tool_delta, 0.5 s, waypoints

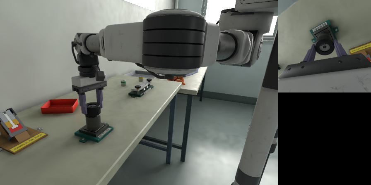R -167 251 556, 1 100 -1, -62 -1 -78, 57. Base. Camera 356, 0 33 95, 100 -1 0

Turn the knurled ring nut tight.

R499500500500498633490 B500500500
